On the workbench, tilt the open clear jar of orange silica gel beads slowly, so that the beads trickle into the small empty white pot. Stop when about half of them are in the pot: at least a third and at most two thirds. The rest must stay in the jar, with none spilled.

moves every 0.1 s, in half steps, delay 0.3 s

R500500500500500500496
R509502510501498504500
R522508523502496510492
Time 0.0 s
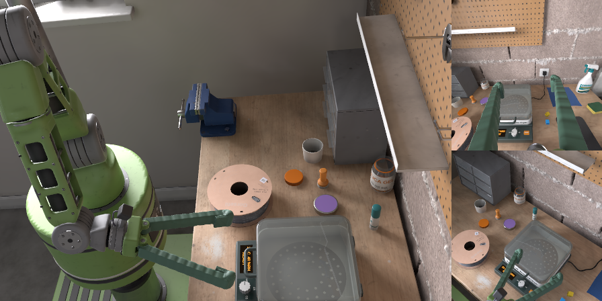C545 R477729404595531500503491400140e389616444

R540514541504492517500
R554520556506490523495
R562522567506490525500
R564524572505492528496
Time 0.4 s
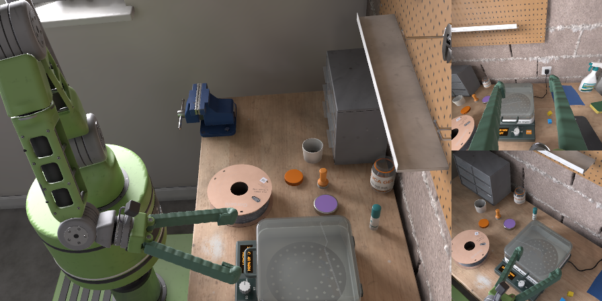C545 R482731408592538504507493400132e391614449

R562526573506494530500
R563526575504496530496
R563528575503498528500
R559530578501500527495
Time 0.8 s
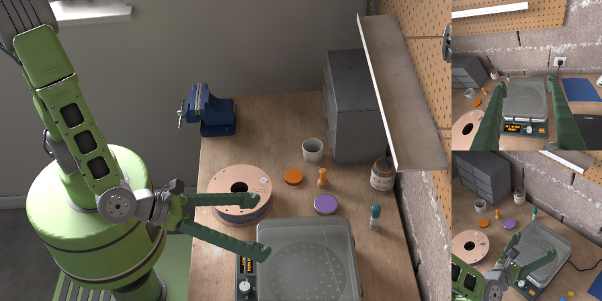C545 R496736424582556511513500401125e394612460

R559530576500502525500
R557528576500502523496
R555532579497504519500
R555532579496506516496
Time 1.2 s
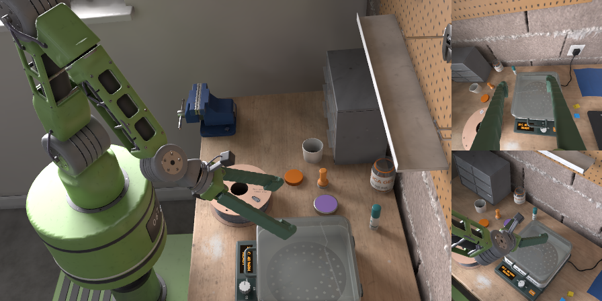C545 R509743440569572511513503401116e398612467

R551532580497506511500
R551532580496508507495
R549532580495510503500
R548532583496508501496
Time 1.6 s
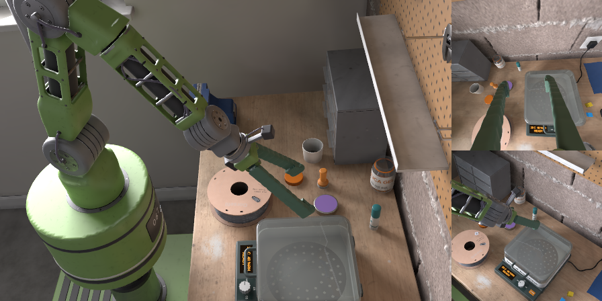C545 R521750458559581506508501400109e408613470

R541526570498506499500
R531516548500506498500
R524508537501504496500
R521510534501502496500
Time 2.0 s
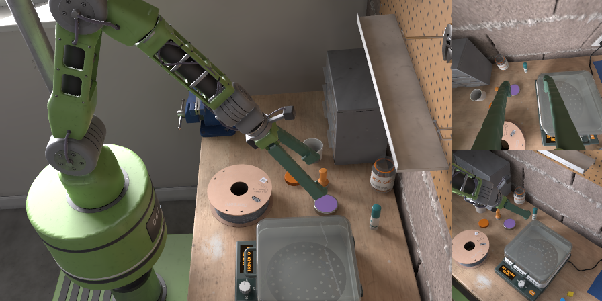C545 R531758475557582498502497400101e420617477

R524512537499502496500
R534522551500504492500
R546532569499504490500
R557540576499504488500
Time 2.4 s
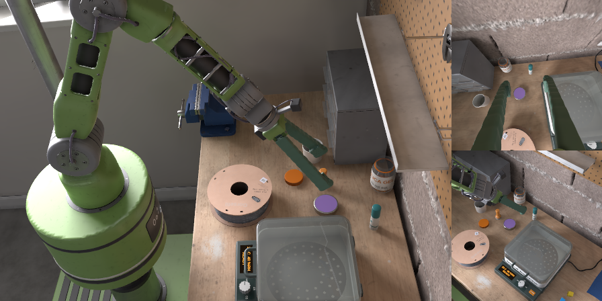C545 R536761483559581496498496400101e426620481

R560542573501504487500
R561544567503502487500
R563548560505500486500
R567552551505498486500
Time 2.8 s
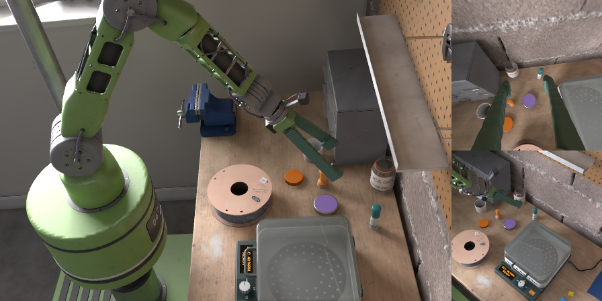C545 R547770498565576493494496400101e439628491

R566552539503498487500
R554544525503498489500
R541534516504496491500
R524520504
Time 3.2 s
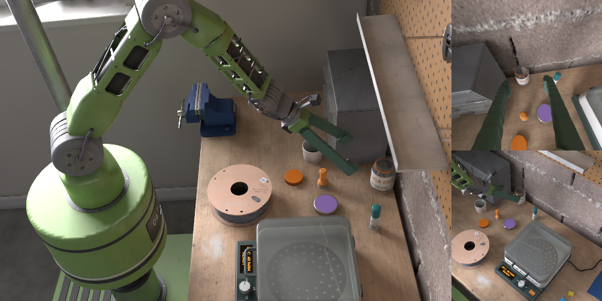C545 R561781509571570495494498400101e453641499

hold
hold
hold
R500500500
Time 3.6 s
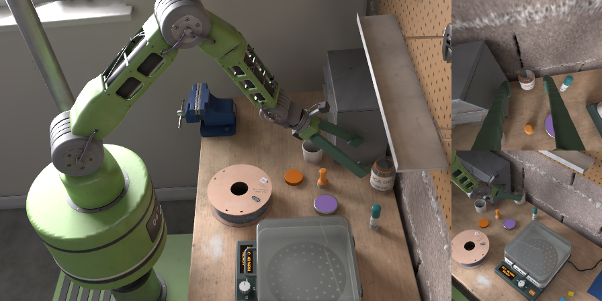C545 R567786511574567497496500400101e458648500

hold
R504508501
R518526499
R532546498
R541558500
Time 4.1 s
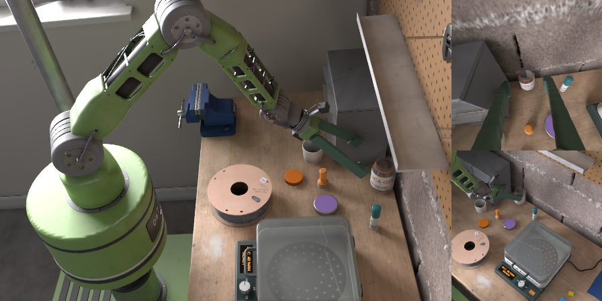C545 R567786511574567497496500400101e458648500

R543560499
R541554498
R537546499
R533538500500500498500
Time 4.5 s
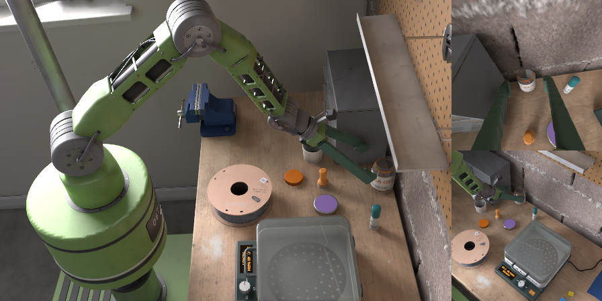C545 R574796511574567497496500400101e467659501

R529530499
R525526500
R518518499
R508508500
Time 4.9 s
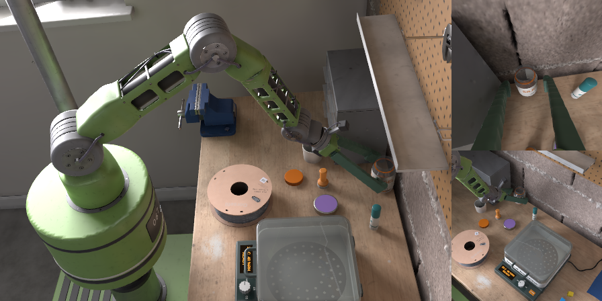C545 R582806511574567496495500400101e472669501

hold
R498500500
R500500500500500500468
R500500500
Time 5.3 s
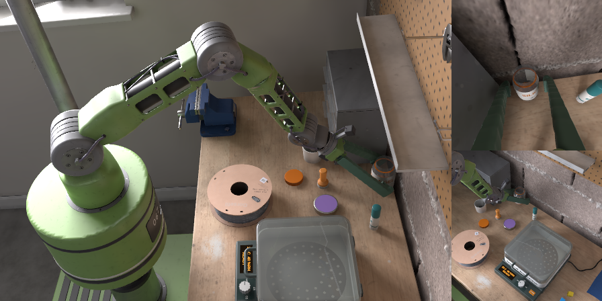C545 R586809511574567496496500400101e474673501

hold
hold
hold
hold
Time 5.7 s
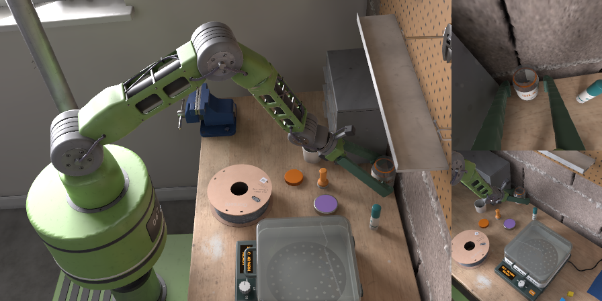C545 R585809511574567497496500400100e474673501

hold
hold
hold
hold
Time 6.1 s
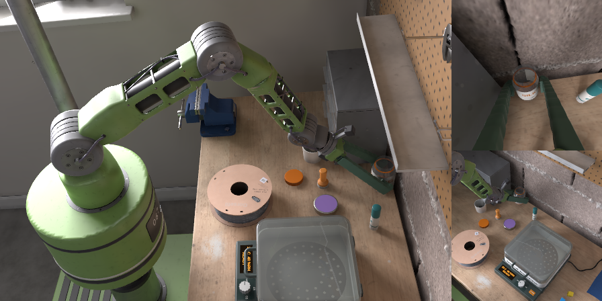C545 R585809511574567496496500400072e474672501

hold
hold
R496484501
R492466500
R490452501
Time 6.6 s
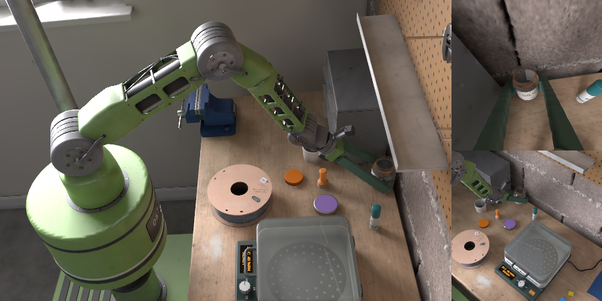C545 R585809511574567496496500400071e474672501

R490450501
R492456500
R492466500
R496480501
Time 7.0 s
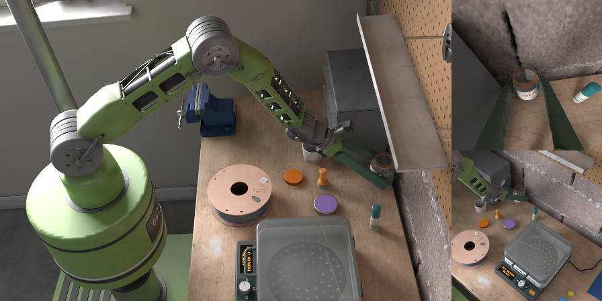C545 R584802511574567497496500400071e470665501

hold
hold
R487496499494496501500
R475490498487492505500
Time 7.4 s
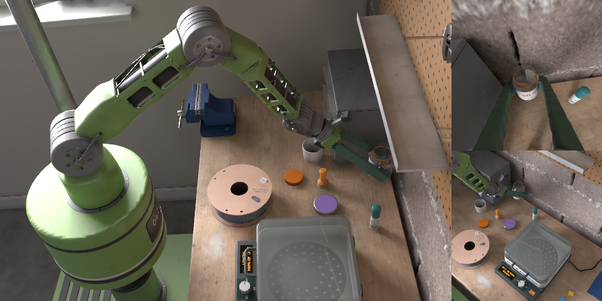C545 R582795511574567497496500400071e468661500

R462482497479488507500
R454480497473484509500
R450478496470484512500
R448478497470484512500
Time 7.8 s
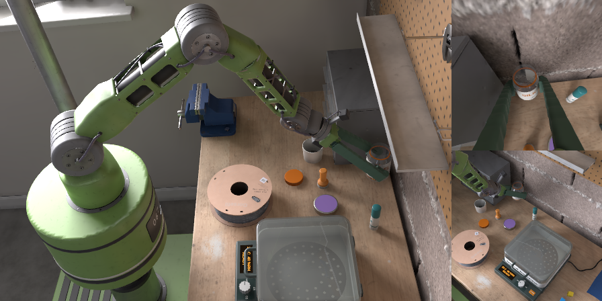C545 R579794511573568495500493400071e465657501

R448478499470482512500
R450478498470482512500
R451480500470482514500
R452482500470484514500
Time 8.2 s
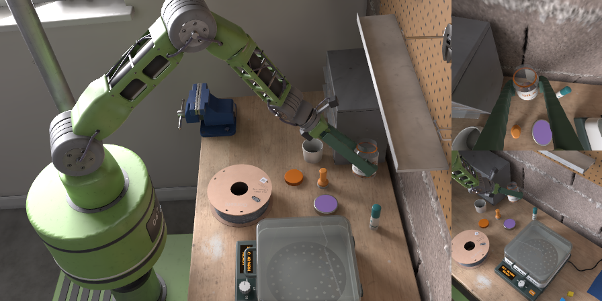C545 R569790510569572490512474404072e460651503

R455484501470484514500
R455486503469482514500
R458488505469482516500
R460488506471484516500
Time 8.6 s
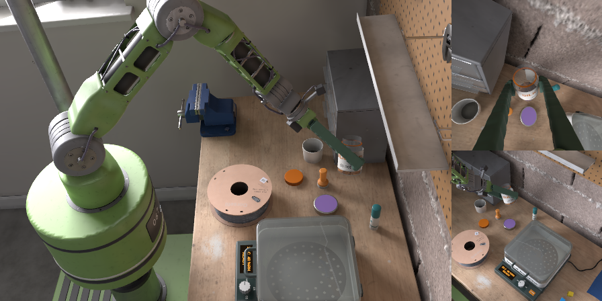C545 R557785510563575481530454416072e452643506

R463492507471484516500
R463496509471484518500
R469500514471484518500
R471504518471484518500
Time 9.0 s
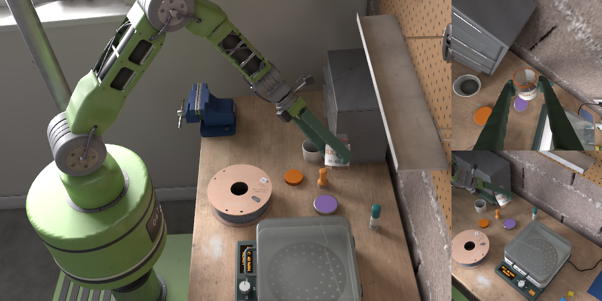C545 R548782511558576472546441433072e448641511

R473506517471486518500
R476504521471486518500
R479506524472484520500
R484510525472484520500
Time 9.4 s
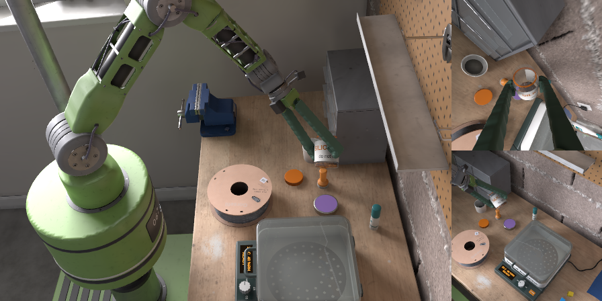C545 R541782514552576462561436454072e447643517

R488510524473486517500
R488510526475488515500
R489508521481490513500
R493506514488492509500
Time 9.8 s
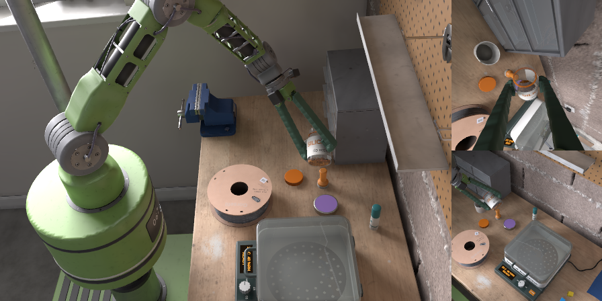C545 R536784520546574451574438475072e448650526

R498502507495494505500
hold
R500500500500500500500
hold
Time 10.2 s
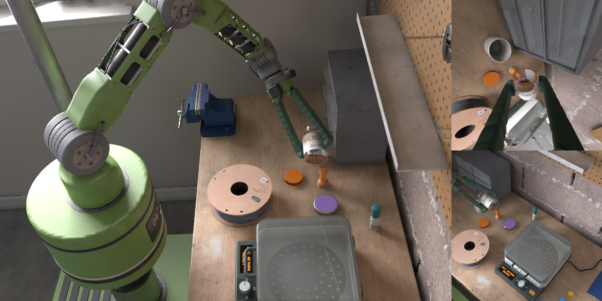C545 R534786523543571444581442488072e448654530

hold
hold
hold
hold
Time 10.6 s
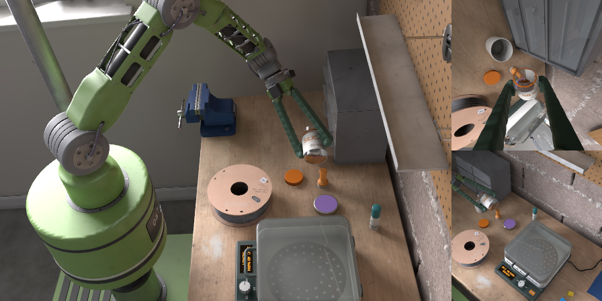C545 R534786524543571444581442489072e448654530

hold
hold
hold
hold
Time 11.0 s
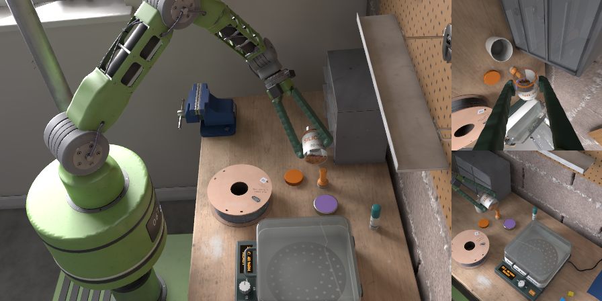C545 R534786524543571444581442489071e448654530

hold
hold
hold
hold
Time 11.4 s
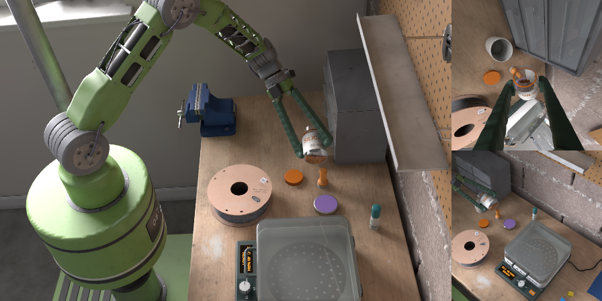C545 R534786524543571444581442489071e448654530

R499502504487500499500
R500504506477500500500
R501508510473500501500
R500506508473500501500
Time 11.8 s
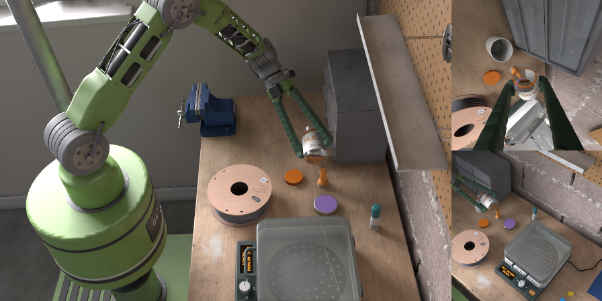C545 R534786523543570444581442489071e449656532

R498506507473500499500
R501508510473498499500
R501508510473498499500
R500508506475500500500
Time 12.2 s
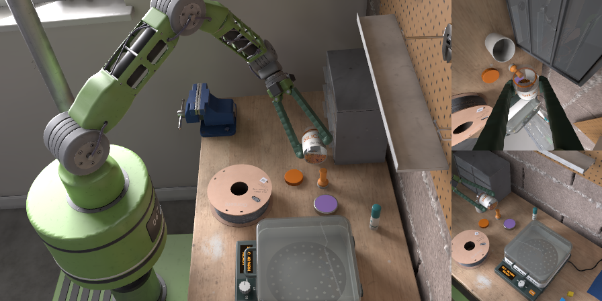C545 R534787525542558431581442501072e451669541

R500506506479500499500
R501502506484500500500
R501500504487498499500
R499500504489498499500
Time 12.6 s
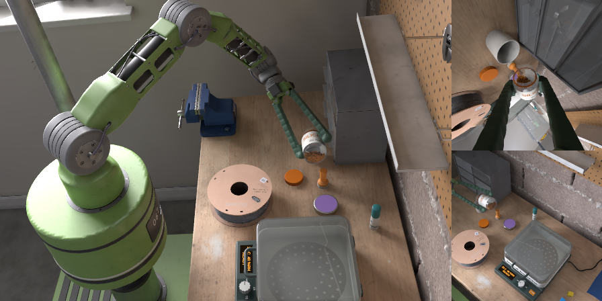C545 R534789527542544421581443512072e452683548

R499500504490500501500
R501500504490500501500
R500500502490500501500
R499498504487498499500
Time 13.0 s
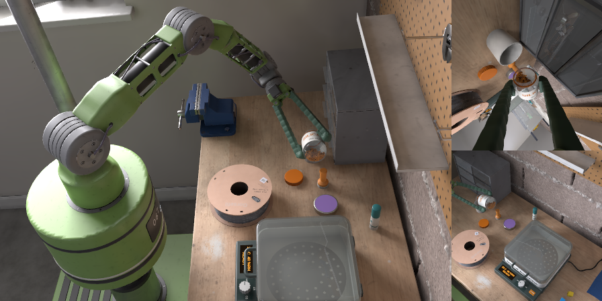C545 R534789528543536417581444518072e452690550

R500498506487500499500
R501498504489500499500
R500496502490500501500
R499494504490498501500
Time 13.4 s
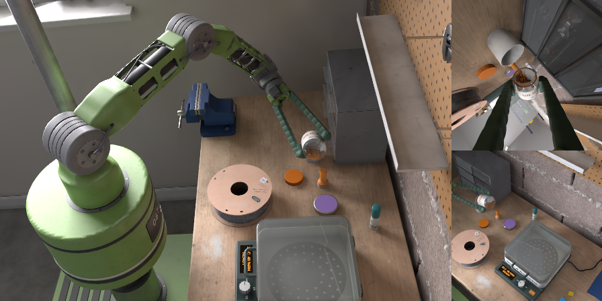C545 R534789529543528414581446523072e452697552

R500496506490500501500
R501496506489500499500
R501496504489500499500
R499496504488498501500
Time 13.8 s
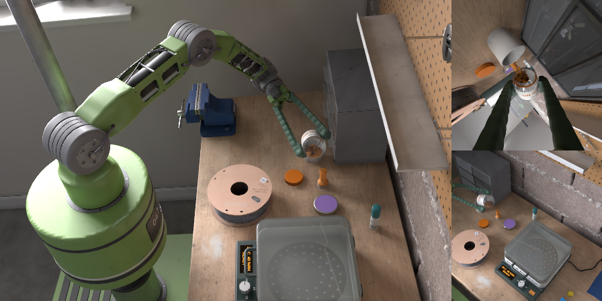C545 R534788530543522412581448527072e452702553

R499496504488500501500
R499496504489500499500
R501496506489500499500
R500496506490500501500
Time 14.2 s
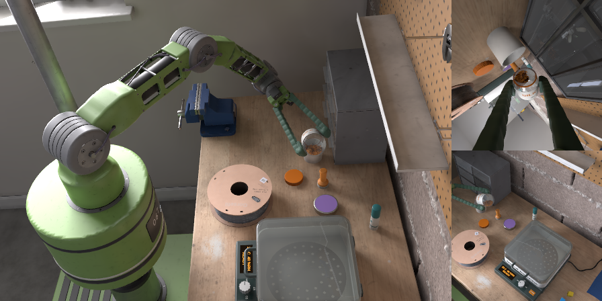C545 R534787531543514411581451531072e452709554

R499498504490500501500
R501498504490498501500
R502500500500498500500
R500504494512500499500
